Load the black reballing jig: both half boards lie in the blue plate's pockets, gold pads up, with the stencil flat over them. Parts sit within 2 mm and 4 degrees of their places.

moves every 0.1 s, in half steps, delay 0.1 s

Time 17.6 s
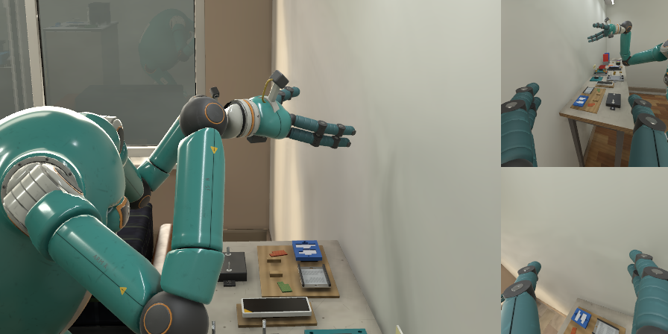C516 R530557530579506561554537425126t500425646i512574647m488574647e476615454 L490592652543507410411516459126t500575645i512426647m488426647e420645686

hold
R500494500 L500494500
R498480500e502488506 L500482500e508488496
R496464500500500498500e500474512 L498466500500500498500e510474490
R496452500e498462512 L498454500e508462492
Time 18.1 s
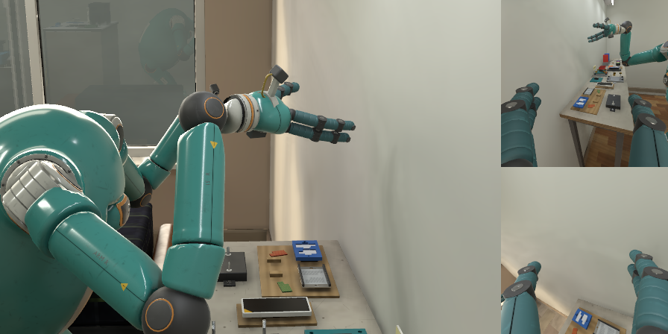C516 R529553530579506561555537425126t500425646i512574647m488574647e476614455 L490589652543507410411517458126t500575645i512426647m488426647e421643686

R498446500e500454512 L498446500e510454496
R498442500500500500500e500450510 L498444500500500498500e510452498
R498452500500500498500e492458508 L500454500e504456496
R498460500e490464508 L500458500e500458494
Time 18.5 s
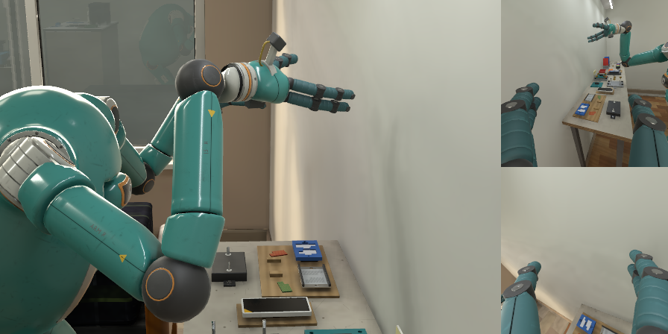C516 R529541530579505561555536425126t500425646i512574647m488574647e476604457 L489577652543506410411518459126t500575645i512426647m488426647e423634685

R498458500e488464510 L498458500e500456494
R498458500e486462510 L498460500e496456492
R498460500e482464509 L500462500e494454492
R500464500e480466511 L500464498e492454492
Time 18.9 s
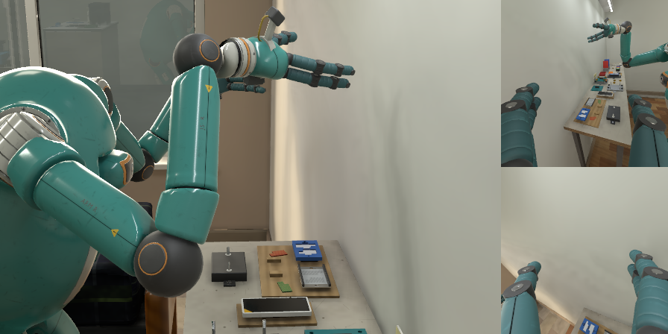C516 R528531530579505561555536425126t500425646i512574647m488574647e474595459 L489567652543506410411518458126t500575645i512426647m488426647e423624684

R504474500e476474515 L502470498e490456492
R508488500500500502500e470484515 L504486500500500502500e486462488
R512506500500500504500e480500513 L506502500500500504500e486480494
R508512500e494506508 L504508500e494494500
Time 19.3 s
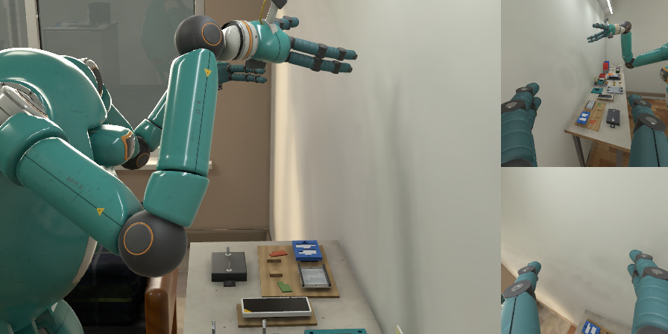C516 R529526530579505561555537425126t500425646i512574647m488574647e468589462 L490562652543506410411518459126t500575645i512426647m488426647e421615681

Re504506502
hold
hold
L498496500500500500500 E500501
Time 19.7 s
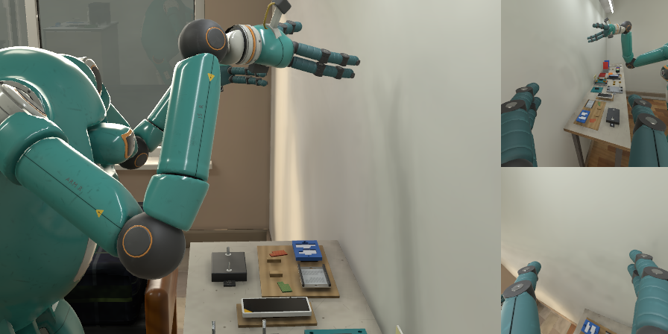C516 R530528530579506561554537425126t500425646i512574647m488574647e468591463 L490563652543507410411517458126t500575645i512426647m488426647e420614681

E501516
E504545
E507575
E508594
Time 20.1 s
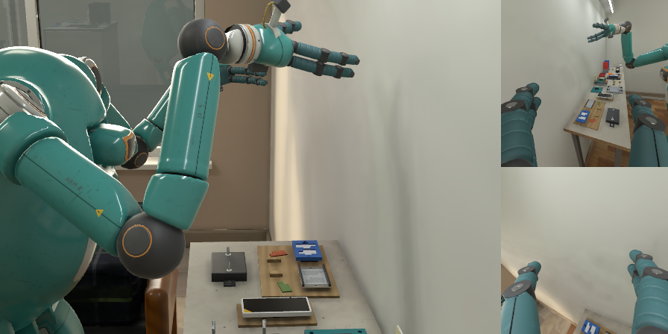C516 R530528530579506561555537425126t500425646i512574647m488574647e468590463 L490563652543507410410516459126t500575645i512426647m488426647e420614681

E508592
E506570
hold
hold
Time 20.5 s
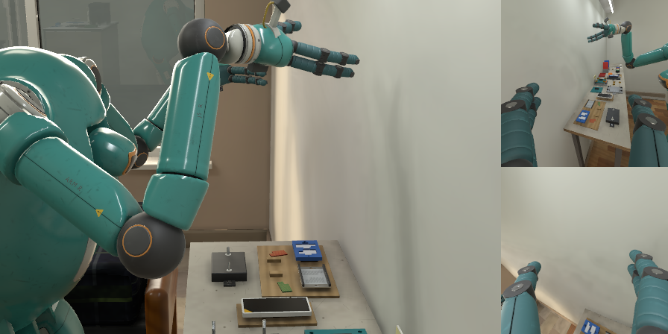C516 R530528530579506561555537425126t500425646i512574647m488574647e468590463 L490563652543507410411516458126t500575645i512426647m488426647e420614681

hold
hold
hold
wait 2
R496500498496500502500 L500498496502500502500t500492500i500509500m500509500
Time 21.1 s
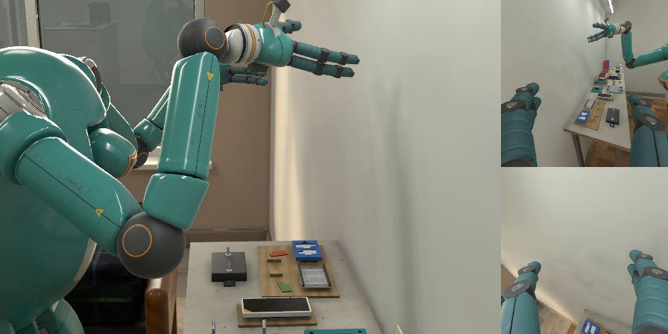C516 R530528530579506561555537425126t500425646i512574647m488574647e468590463 L490563652543507410411516458126t500575645i512426647m488426647e420614681

R490500493492500501500 L503498488504498506500t500491502i500503501m500503501
R479500486480500503500 L506500468509494515500t500486504i500510503m500510503
R468502478466498505500 L508504448514490525500t500498499i500504499m500504499
R454506467453494507500 L509510430518484531500i500502499m500502499
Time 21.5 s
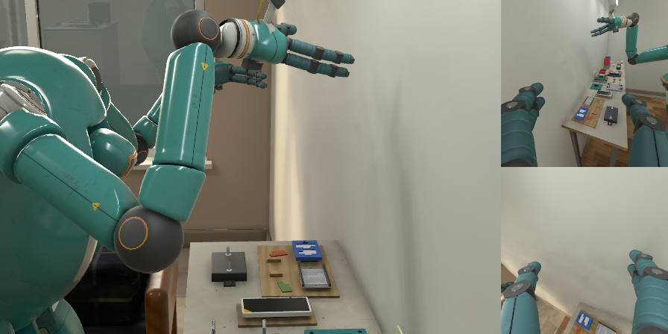C516 R527529528579515559554529421126t500425646i512574647m488574647e467587460 L491563647545515412411511456114t500564648i512433648m488433648e420613683

R447516460445492508500 L512518419519478536500t500503497i500500498m500500498
R445526460441490510500 L514528413521474538500t500499499i500502499m500502499
R445536460441486512500 L517538409521472538500t500496501i500503501m500503501e524448528
R445548460443482512500 L517548409519468536500t500482502i500514502m500514502e539446521
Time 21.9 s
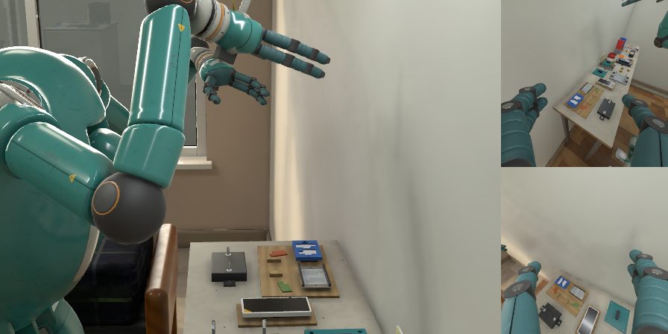C516 R515534520574543552558499419126t500425646i512574647m488574647e463572449 L494569629551542425419495442111t500565646i512437647m488437647e420604690

R445556460445480514500e461458459 L515556409520466532500t500495501i500504501m500504501e555446512
R445566460447478516500e447456452 L515570409520464528500t500488501i500510501m500510501e577454496
R445572460447476516500e435454451 L515578409520462526500t500508498i500494498m500494498e599470469
R447584462449474518500e437464457 L515588411518460523500t500508498e611496438
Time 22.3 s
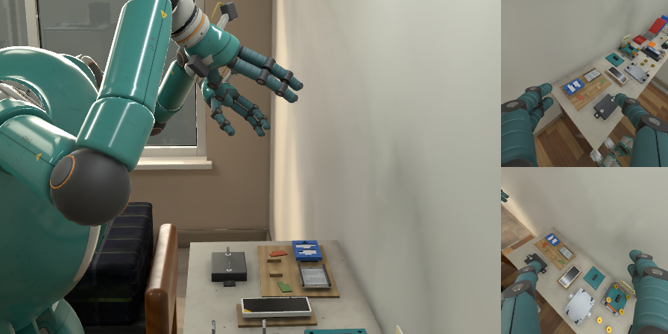C516 R502548510560570538571474435126t500425646i512574647m488574647e454562440 L498584610556564447439488422091t500553647i512445648m488445648e432593692

R447590462453472519500e438470465 L515594411517458519500e611520408
R447602462454470521500e444482472 L514602413517458515500e596540389
R447610462456468523500e446480476 L514604415517458511500e577544379
R447618462458468525500e457494483 L509598426515464509500e559522402
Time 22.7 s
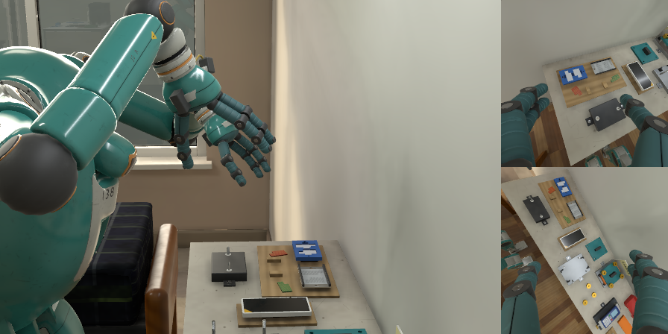C516 R490570502542588520587466464126t500425646i512574647m488574647e440556431 L502606591558577474468493406107t500562645i512439646m488439646e455597673

R448620464462468525500 L506582442512472505500e549492431
R458608471468472524500 L507558462508480503500e539480459
R466590477474478520500 L504538478504488500500e526480476
R477562484483484513500 L501520490502494500500e515482491
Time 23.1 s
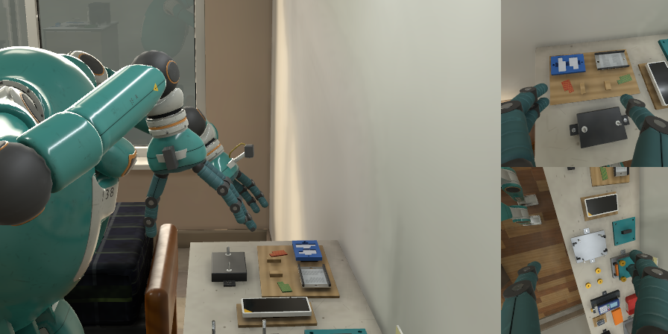C516 R479595494523597502597478493126t500425646i512574647m488574647e434558429 L503622580559580492487500401107t500563645i512438646m488438646e466598656

R487538491491490507500 L500506496e510482499
R492520495496496504500 Le504490502
R498508498498498502500
hold
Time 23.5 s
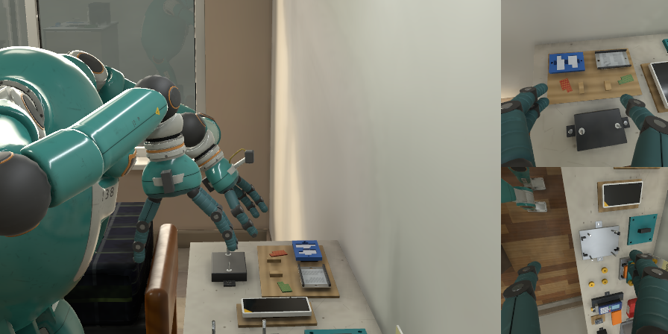C516 R476603492518598496598482501126t500425646i512574647m488574647e433561429 L503623579559580494489500401107t500563645i512438646m488438646e469594655

L500502500
hold
hold
L502500500498496502500t500494500i500504500m500504500e504492502
L506500502494490506500t500486500i500512500m500512500e508484503
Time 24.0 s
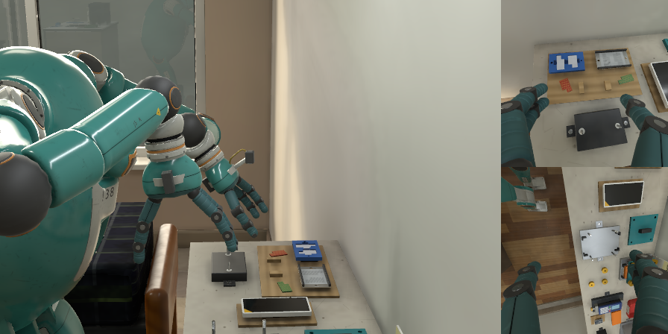C516 R476603492517598496599483502126t500425646i512574647m488574647e433561429 L503624579559581493489500401107t500563645i512439646m488439646e469594655

L518500505485476513500i500513500m500513500e514470507
L529500508476460520500i500513500m500513500e514466507
L539502513470446526500i500513500m500513500e512470503
L545506515468434532500t500497500i500513500m500513500e506490494
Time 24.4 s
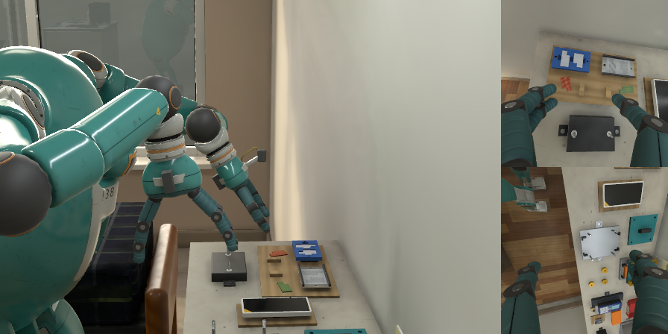C516 R476603492517598496598483501126t500425646i512574647m488574647e433561429 L508624580550586495513486402080t500549645i512453646m488453646e471589656

L547510513467426534500t500495500i500511500m500511500
L549510514472424532500t500492500i500505500m500505500
L547516515478422530500t500491500i500504500m500504500
L547520515482422531500t500490500i500502500m500502500
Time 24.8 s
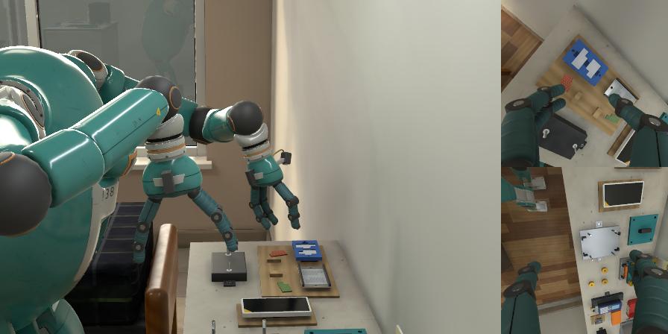C516 R476603492517598496598483501126t500425646i512574647m488574647e433561429 L517626583532595496562476425064t500545645i512464646m488464646e472589653

L547524513488424529500t500494499i500507499m500507499e518488467
L545524513492426527500t500498500i500501500m500501500e521482465
L537520513496436522500t500493499i500505499m500505499
L529518510499450518500t500499501i500498501m500498501
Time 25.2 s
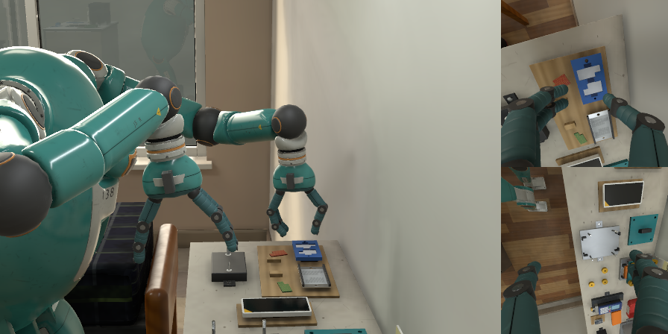C516 R476603492517598496599483501126t500425646i512574647m488574647e434561429 L528632587508600499598492481051t500536645i512468646m488468646e476589645

L520514507499466510500
L512508503500480506500
Lt500501500
L502500500502498500500
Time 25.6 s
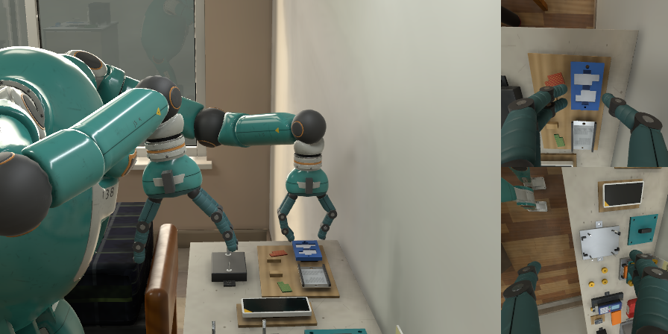C516 R476603492517598496598483502126t500425646i512574647m488574647e434561429 L531634588500600499600500504051t500535646i512467647m488467647e477588639

hold
L502500500500500500500
hold
L500500500
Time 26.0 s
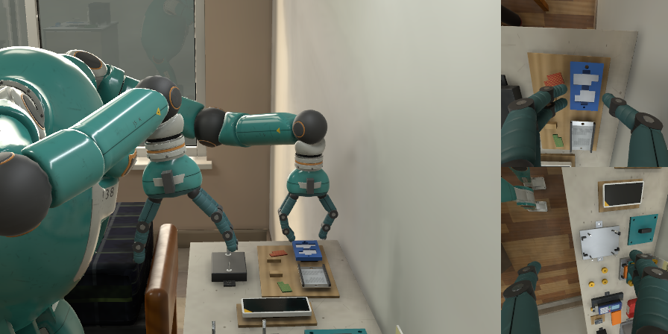C516 R476603492517598496598483501126t500425646i512574647m488574647e434561429 L532634588500600500600500504052t500535646i512467647m488467647e478587638

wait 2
L500508502
L500516502
L502522502
L502522500t500499500i500501500m500501500
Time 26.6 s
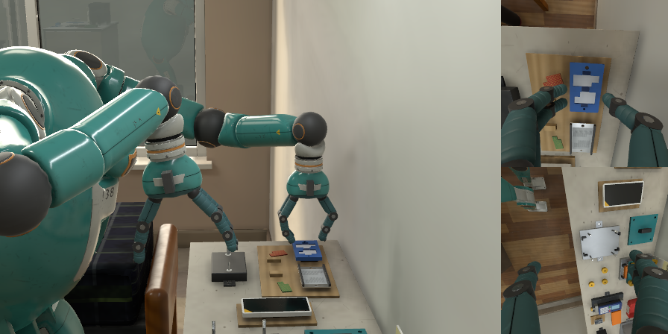C516 R476603492517598496598483501126t500425646i512574647m488574647e434561429 L531636588500600500600500504052t500535646i512467647m488467647e477588638

L500518500t500495499i500504499m500504499
L500514500t500496500i500504500m500504500
L500508500t500489500i500511500m500511500
L500504500t500489500i500512500m500512500
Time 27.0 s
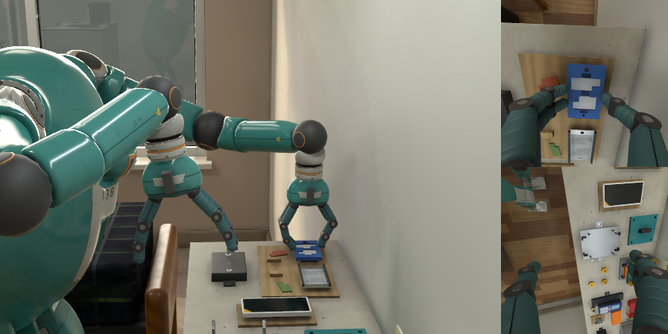C516 R476603492517598496598483501126t500425646i512574647m488574647e434561429 L532640589500600500600500504046t500532645i512469646m488469646e477590638

Lt500494500i500504500m500504500
Lt500494498i500505498m500505498
Lt500488496i500509497m500509497
Lt500484494i500512496m500512496
hold
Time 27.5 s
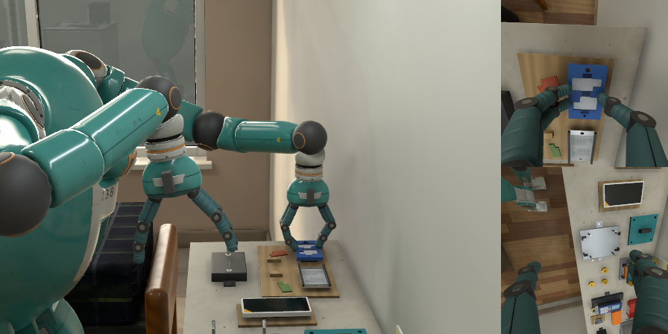C516 R476603492517598496599483501126t500425646i512574647m488574647e434561429 L532640588500600500600500504037t500527646i512474647m488474647e477590638

L500498500
L498490500
L494482498
L484480493
L461484481
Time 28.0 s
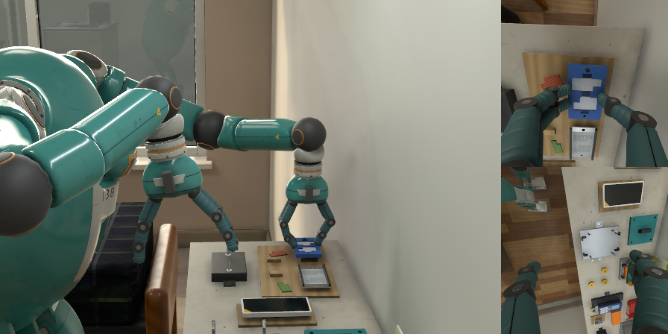C516 R476603492517598496599483501126t500425646i512574647m488574647e434561429 L531638588500600500600500504037t500527645i512474647m488474647e477589639

L438486469e495500518
L415486458500500498500e502480526
L397486450500498498500e506472525
L391492450e509476511
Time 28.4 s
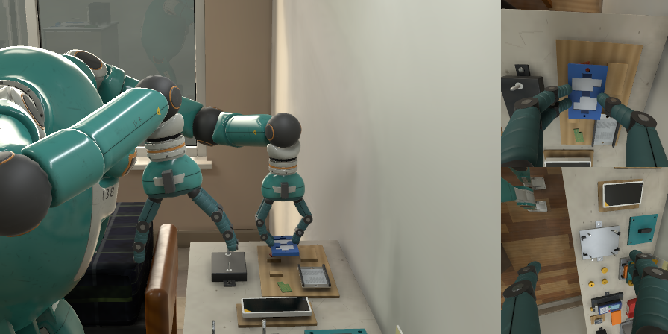C516 R476603492517598496598483501126t500425646i512574647m488574647e433561429 L518635582501600500600499504037t500527645i512474647m488474647e476588643

L397492450500498502500e510478497
L413494458e509480489
L432496467e505492484
L453500479
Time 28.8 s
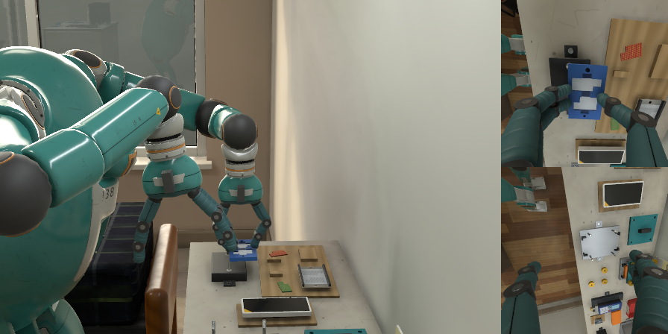C516 R476603492517598496598483501126t500425646i512574647m488574647e433561429 L494633571501600500600498506037t500527645i512474647m488474647e478583643

L471500486
L486500493
L496500498
hold
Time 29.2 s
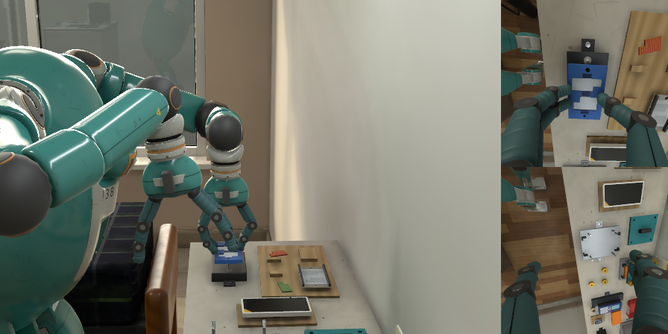C516 R476603492517598496599483501126t500425646i512574647m488574647e433561429 L489633568501600500600499506037t500527645i512474647m488474647e478584641

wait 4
L500500502
L502502506502498500500
L501502510
L501502512500498502500
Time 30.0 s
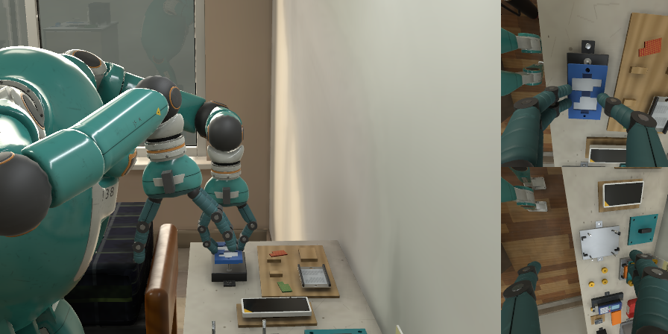C516 R476603492517598496598483501126t500425646i512574647m488574647e433561429 L489633569501600501600499507037t500527645i512474647m488474647e478584641

L499502510
L500504504
L500506502
L500510500
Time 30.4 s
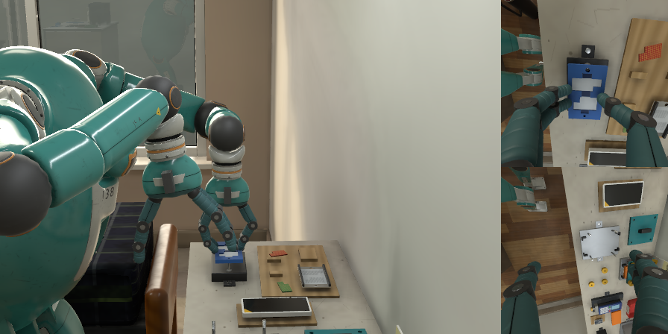C516 R476603492517598496598483501126t500425646i512574647m488574647e433561429 L489634571500600501600500507037t500527645i512474647m488474647e478584643

L500510500
L500512500
L500512500
L500510500
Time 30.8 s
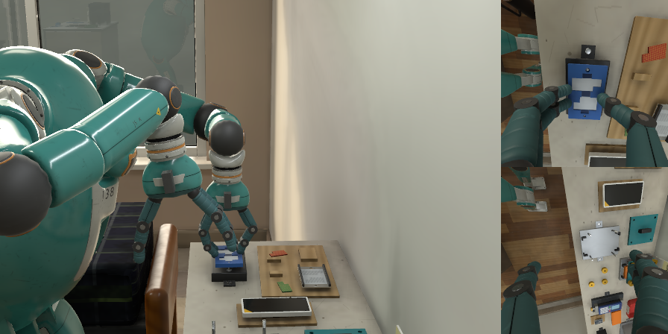C516 R476603492517598496599483501126t500425646i512574647m488574647e433561429 L489636571500600501600500507037t500527645i512474647m488474647e477586643

L500510500
L500510500
L500506500
Lt500491498i500509498m500509498
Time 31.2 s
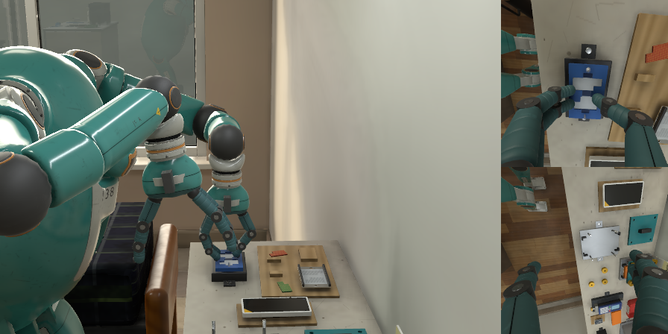C516 R476603492517598496598483501126t500425646i512574647m488574647e433561429 L489638571500600501600500507017t500516642i512482644m488481644e477587643

L500502500t500495499i500506499m500506499
Lt500509505i500494503m500494503
Lt500503503i500498502m500498502
Lt500507504i500495503m500494503
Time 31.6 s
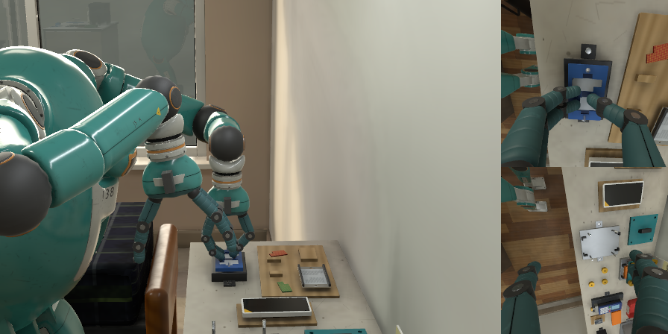C516 R476603492517598496598483501126t500425646i512574647m488574647e433561429 L489639571500600501600500507012t500514643i512485645m488486644e477587643

Lt500499500i500501500m500500501
L500500500t500494498i500506499m500505499
Lt500491497i500508498m500507498
hold
Lm500504499
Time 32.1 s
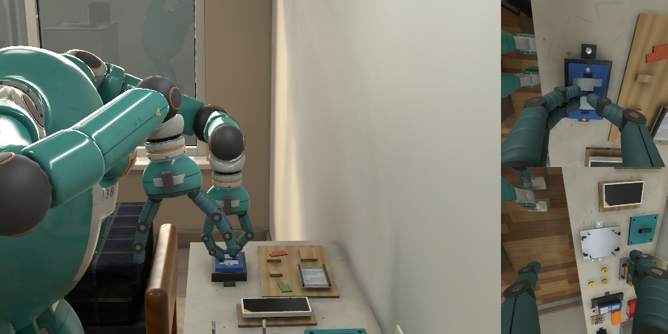C516 R476603492517598496599483501126t500425646i512574647m488574647e434561429 L489638571500600501600500507005t500510642i512488645m488488644e477587643

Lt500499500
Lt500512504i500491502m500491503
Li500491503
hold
